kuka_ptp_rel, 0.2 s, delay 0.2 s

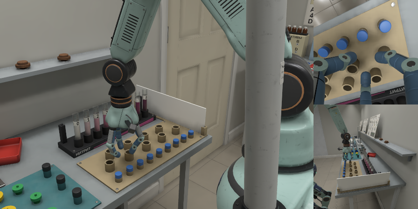R joints -19 27 124 -7 22 -12, 359 129 69, 0 0 -100, 80 60 0, 34, tips 0 -25 146, 22 12 146, -22 13 146. Torso joints 282. Base. Camera -225 615 546, 62 -67 -40, -73 -68 1

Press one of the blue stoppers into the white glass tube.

PTP_REL {A1 -2.27, A2 0.70, A3 0.67, A4 -2.02, A5 -1.63, A6 6.10}
